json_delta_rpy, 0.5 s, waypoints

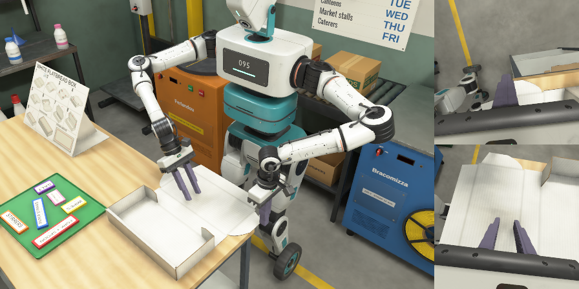R 467 31 857, 1 50 -87, 100 -3 -1, 35. L 407 300 861, 0 0 -100, 100 -3 0, 0. Base. Camera 1119 747 1784, -60 -54 -59, -66 75 -2

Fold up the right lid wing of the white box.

{"right": {"position": {"x": -15.3, "y": -1.0, "z": -27.8}, "rotation": {"roll": 0.0, "pitch": 0.5, "yaw": 0.4}}, "left": {"position": {"x": 0.1, "y": 0.3, "z": -0.4}}, "base": {"forward": 0.0, "left": 0.1, "turn_left": 0.0}}
